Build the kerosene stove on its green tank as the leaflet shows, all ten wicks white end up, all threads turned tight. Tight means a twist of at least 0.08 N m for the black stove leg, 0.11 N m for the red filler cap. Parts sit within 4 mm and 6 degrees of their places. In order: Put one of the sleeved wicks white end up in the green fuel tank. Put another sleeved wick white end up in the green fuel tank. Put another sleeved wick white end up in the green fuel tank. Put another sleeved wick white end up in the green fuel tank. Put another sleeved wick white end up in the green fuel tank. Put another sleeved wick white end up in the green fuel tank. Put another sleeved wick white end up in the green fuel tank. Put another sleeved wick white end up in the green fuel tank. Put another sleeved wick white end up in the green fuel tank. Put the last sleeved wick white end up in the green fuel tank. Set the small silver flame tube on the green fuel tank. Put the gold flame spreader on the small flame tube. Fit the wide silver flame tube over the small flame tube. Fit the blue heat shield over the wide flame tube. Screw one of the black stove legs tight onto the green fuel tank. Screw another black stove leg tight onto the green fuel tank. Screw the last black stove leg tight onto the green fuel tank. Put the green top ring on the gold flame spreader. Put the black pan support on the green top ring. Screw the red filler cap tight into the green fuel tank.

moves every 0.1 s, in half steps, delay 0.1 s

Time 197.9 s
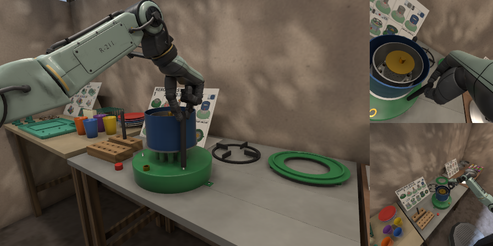C514 R500526399500600500574500567003t519541648i521571650m508554576r486551567e428503316

hold
hold
R497502500
R495506497
R496506495500502500500
R496502495500506500500
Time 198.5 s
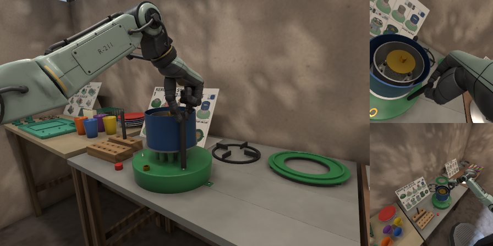C514 R499527398500600500574500567003t519540648i521570649m508554576r486551567e427503315

R497502500500518500500
R499502498500530500500
R499502498500534500500
R499502498498536501500
R500502500498536501500
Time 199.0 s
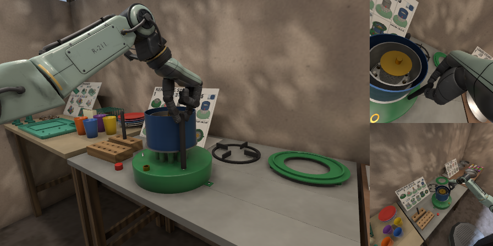C514 R499527398500600500584499554003t518540648i521570649m508554576r486551567e426503315

R500502500500534500500
R499502498500534500500
R499502498498536501500
R500502500497536500500
R500502500497534500500
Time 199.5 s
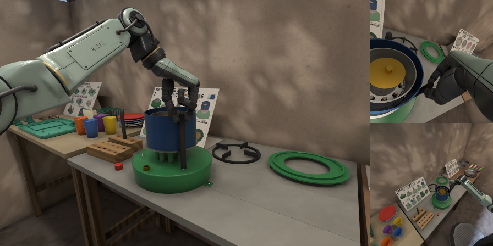C514 R498527398500600501598500519003t519540648i521571650m508554576r486551567e429503319

R500502500500534500500
R500502500500534500500
R500502500498520501500t504514496
R500502500498506501500
hold
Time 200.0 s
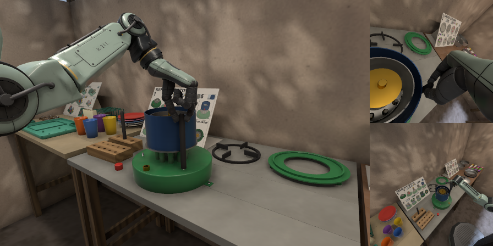C514 R498527398500600500599500490003t519540648i521571649m508554576r486551567e431502325

hold
R500496500t501507498i501494498
R500490500500496500500t499500500i500499500
R501490502500492500500t500499500i500501500
R500494500500488500500t500499500
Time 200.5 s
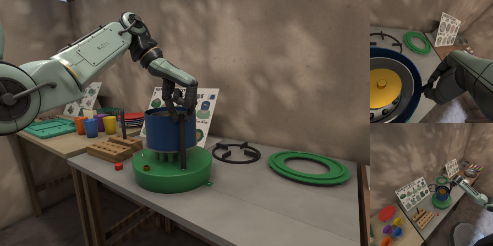C514 R498527398500600500600500490004t519540648i521572650m508554576r486551567e431502325

R500498500501478502500i500501500
R500500500501466502500t500499500
R500500500500462500500i500501500
R503500498500462500500
R521500491502462499500
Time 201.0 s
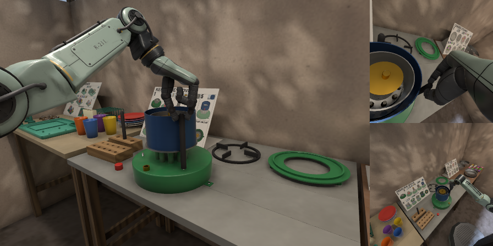C514 R498526398500600499599500515007t519538648i521573650m508554576r486551567e430503321

R536502487502466499500m500500501r500499501
R522500498502480499500
R500500513500494500500t501503499r500500501
R489500522t501503499
R489500524
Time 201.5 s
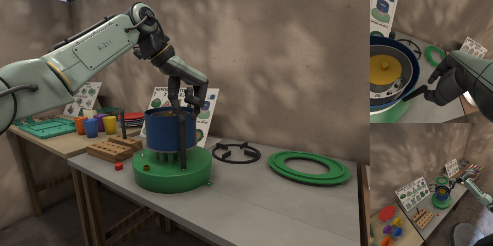C514 R503526397500600499593500538009t516536648i521574650m508554577r486550568e429503318

R487500523t508504500
R485500520t511505500
R472500507t513508499
R464500493t511510498
R474500483t503504500i500501500m500500502r500499502
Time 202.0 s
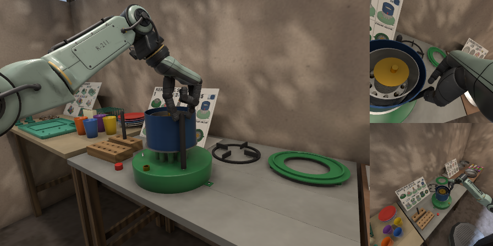C514 R498526400500600499593500538009t520536648i521574650m508554577r486551569e429503319

R491500479t497498501m500499506r500498505
R501500476t496496501
R508502471i499495498m500499504
R505502468i499492498
R506502472t499499500i500490498
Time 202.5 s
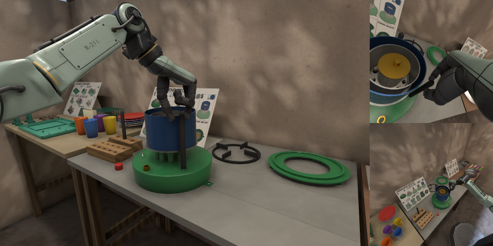C514 R496526396500600500592500538011t520537648i521583651m508553583r486549573e426503314

R528500496i500490498
R549502520500500500500i500495499
R535502528i500501500m500500503r500500503
R506502523i499504501m500499504r500500505
R489498519t501500500
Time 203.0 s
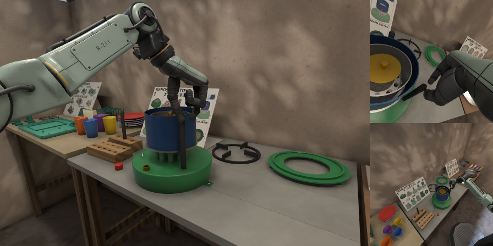C514 R503526396500600500593500538007t519536648i521572649m508553583r486549574e429503318

R486498521m500500503
R486500524t507502501
R486502521t510504501
R474500506t511507500
R463500486t507508499
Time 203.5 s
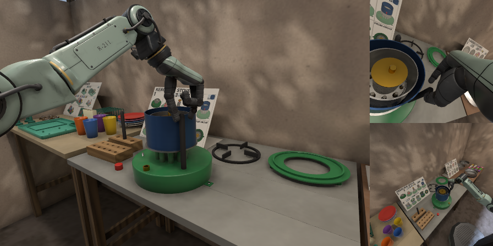C514 R500526401500600500592500538014t518531650i521576650m508552588r486549578e429503320

R473500478t500503499
R491498479t497499500r500499501
R503500478t496498500
R507502474i500493499
R505502471i501491498
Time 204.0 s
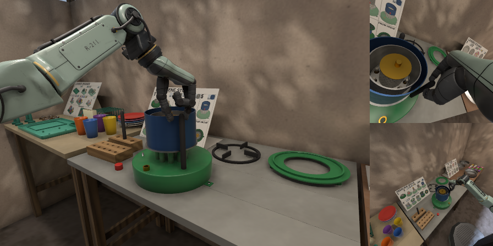C514 R495526397500600500592500538012t521537649i520583651m508552588r486548579e426503315

R506500475i501490498
R529500498i501491498
R549502520
R534502527i500502501m500500501
R506500523i500504501
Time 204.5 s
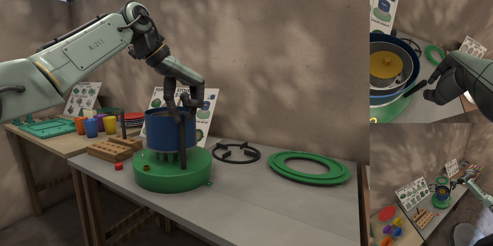C514 R500526394500600500593500538007t520536649i521573649m508552588r486548579e428503316

R489498519
R486498521i499502500
R487500523t507503500
R486500521t509504500
R474500506t510507499
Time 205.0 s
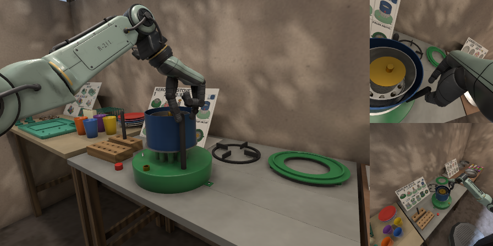C514 R501526399500600500593500538014t513531649i521577650m508552589r486548579e429503319

R463500489t507508499
R473500478t501502499
R490498477t497499500
R503500478
R507502474i500493499
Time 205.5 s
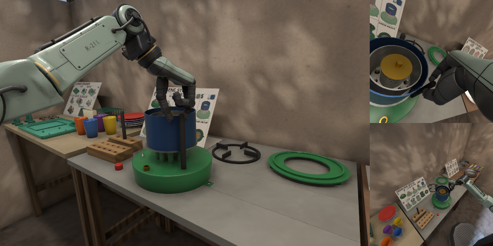C514 R495526398500600500592500538011t522537648i520583651m508552589r486548579e426503315

R505502471i501491498
R506500475i501490498
R529500498i501491498
R550502521
R535502528i500502500
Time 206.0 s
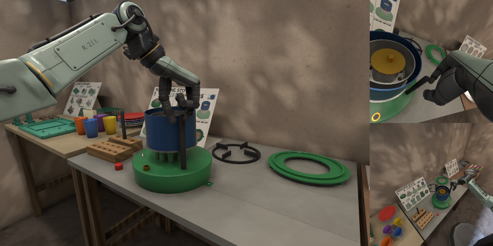C514 R497526393500600500593500538009t520536648i521575649m508552589r486548579e426503314

R506500523i499504501
R489498519t501501500
R486498521
R486500524t507503500
R485500520t509505500
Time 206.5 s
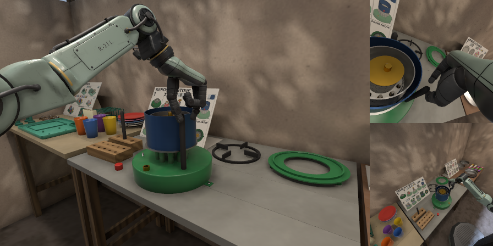C514 R502527398500600500593500538013t513532649i521576650m508552589r486548579e429503319

R474500506t510508499
R464500487t506508499
R473500478t500502500
R490498477t497499500
R503500478
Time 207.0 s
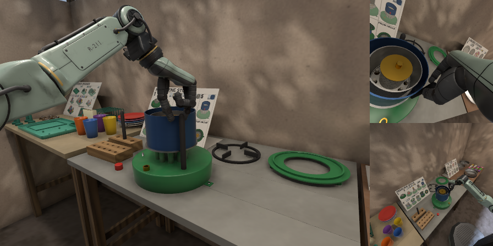C514 R495527399500600500593500538008t523538648i520577650m508552589r486548579e427503316

R507502474t498498500i500493499
R505502471i501491498
R500500472i501490498
Ri501491498
hold
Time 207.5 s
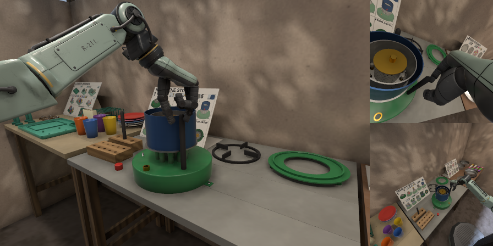C514 R496527393500600500593500538010t520536649i521577650m508552589r486548579e424503312

R501502502i500502500
Ri499503501
Ri499504501
hold
R515500506
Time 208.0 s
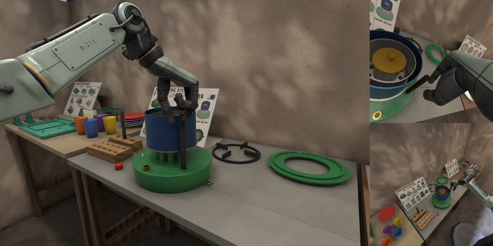C514 R496527392500600500593500538009t520536649i521576650m508552589r486548579e424503312

R545502521
R547502527
R517500525
R493498521
R486498521
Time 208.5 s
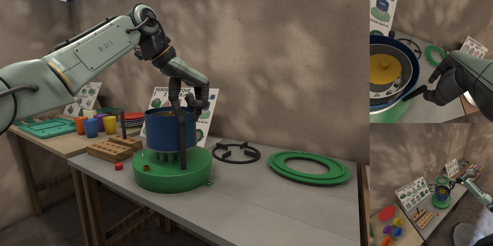C514 R503527397499600499593501538011t517534649i521577650m508552589r486548579e429503318

R487500523t506502500
R487500523t508503500
R480500513t510506500
R466498496t509509499
R465498482t503505499
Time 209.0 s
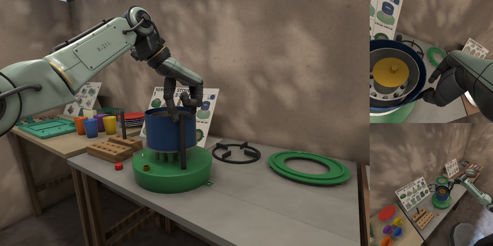C514 R499527401500600500593500538012t520533649i521577650m508552589r486548579e429503319

R483498478t498500500
R498500478i500499500
R507502477t497498500i500495499
R506502472i500492498
R502502470i501491498
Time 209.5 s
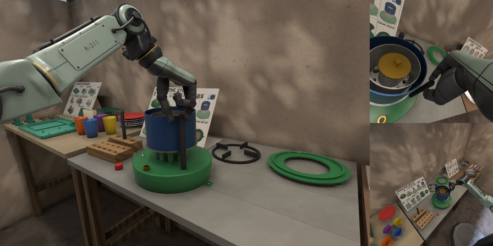C514 R495526397500600500592499538012t521537649i520583651m508552589r486548579e426503314

R516500485i501491498
R544500511i501492499
R545502525i500499500
R518502526i500503501
R493500521
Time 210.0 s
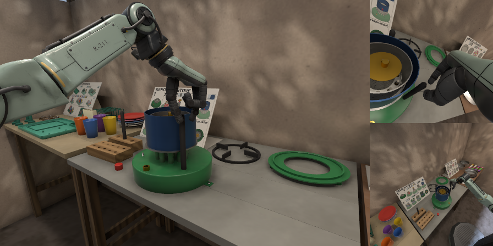C514 R503527396500600500593500538007t520536648i521573649m508552589r486548579e428503317

R485498520
R486500521t506502500
R489500524t508503501i499501500
R481500515t509505500
R468500495t508508499
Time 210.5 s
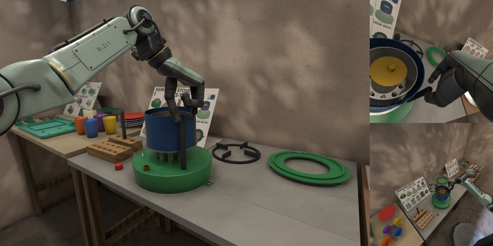C514 R500527400500600500593500538015t515530649i521576650m508552589r486548579e429503319

R467500480t503505499
R483498478t499500500
R497500480t497499500i500499500
R504502476t497498500i500495499
R506502472i500492498
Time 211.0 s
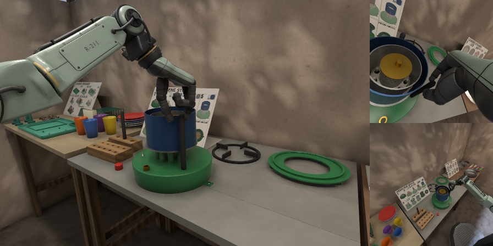C514 R495527398500600500592499538012t521537649i520583651m508552589r486548579e426503315

R504502469i500490498
R516500485i501490498
R543500512i501493499
R545502528i499500500
R518502526i500503501
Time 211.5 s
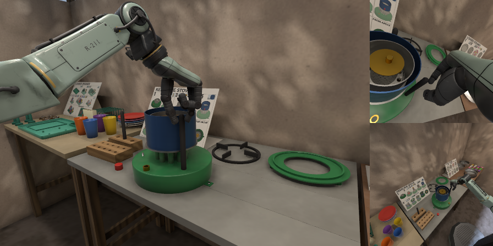C514 R499527393500600500593500538008t520535648i521574649m508552589r486548579e427503315

R495500519
R486498518i500502500
R486498521t506503500
R489500524t508504500
R481500515t509506500
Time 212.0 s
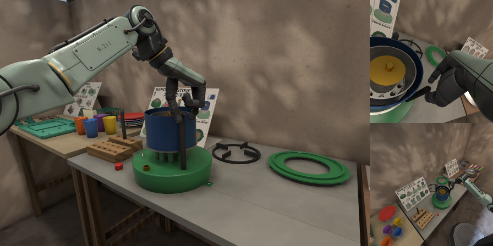C514 R501527398500600500593500538013t514532649i521576650m508552589r486548579e429503319

R468500495t508509499
R467500480t503505499
R483498478t498500500
R497500480t497498500
R506502475t497498500
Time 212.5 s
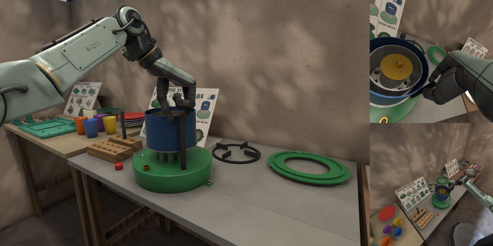C514 R495527399500600500592500538009t523538648i521581651m508552589r486548579e426503315

R506502472i499493499
R504500469t499499500i499491499
R515500483i500490498
R543500509
R547502527i500499500
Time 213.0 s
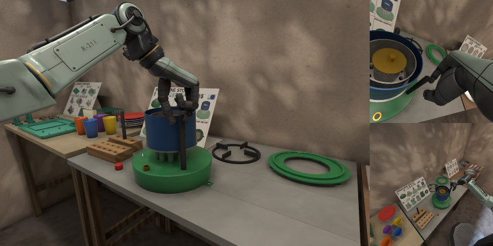C514 R497527393500600500593500538009t520536648i520577650m508552589r486548579e425503313

R518502526i500503501
R493500521
R488498520i500502500
R486498521t506502500
R486500524t509502501
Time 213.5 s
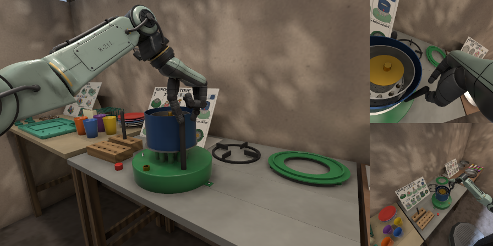C514 R502527398500600499593500538011t513534648i521576650m508552589r486548579e429503319

R480500516t511504500
R468500498t511508500
R465500482t504505499
R481498476t498500500
R498498478t496498500
